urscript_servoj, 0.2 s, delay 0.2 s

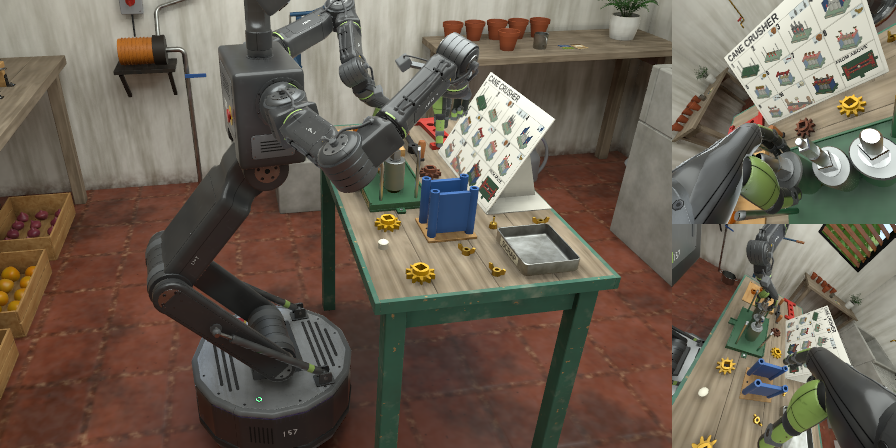R joints 104 86 -71 104 124 -93 -34, 348 -365 1116, -2 0 -100, 45 89 -1, 96, tips 15 -12 123, 24 105 124, 6 106 125, -10 41 66, -22 39 60. L joints 110 21 -109 130 66 -88 122, 384 49 943, -1 0 -100, -98 -19 1, 48, tips 15 -14 125, 24 -76 126, 6 -77 126, -10 -43 56, -22 -42 51. Torso joints 381. Base. Camera -231 -1501 1615, 25 83 -50, 96 -29 0
servoj([1.8193, 1.4994, -1.2353, 1.8194, 2.1671, -1.6269, -0.5920]) # right
rq_move(0) # right
set_thumb([0.015, -0.012, 0.123]) # right
set_index([0.024, 0.105, 0.124]) # right
set_middle([0.006, 0.106, 0.125]) # right
set_ring([-0.010, 0.041, 0.066]) # right
set_little([-0.022, 0.039, 0.060]) # right
servoj([1.9258, 0.3736, -1.8946, 2.2668, 1.1438, -1.5355, 2.1212]) # left
rq_move(128) # left
set_thumb([0.015, -0.014, 0.125]) # left
set_index([0.024, -0.076, 0.126]) # left
set_middle([0.006, -0.077, 0.126]) # left
set_ring([-0.010, -0.043, 0.056]) # left
set_little([-0.022, -0.042, 0.051]) # left
set_torso([0.381])
set_base([0.000, 0.000, 0.0000])

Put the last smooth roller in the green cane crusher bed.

servoj([1.8195, 1.5007, -1.2351, 1.8211, 2.1677, -1.6265, -0.5917]) # right
set_index([0.023, 0.106, 0.124]) # right
set_little([-0.021, 0.039, 0.059]) # right
servoj([1.9127, 0.3729, -1.9039, 2.2707, 1.1248, -1.5354, 2.1304]) # left
rq_move(166) # left
set_thumb([0.017, -0.051, 0.115]) # left
set_index([0.022, -0.058, 0.122]) # left
set_middle([0.005, -0.057, 0.119]) # left
set_ring([-0.011, -0.043, 0.056]) # left
set_little([-0.021, -0.041, 0.051]) # left
set_base([0.000, 0.000, -0.0003])
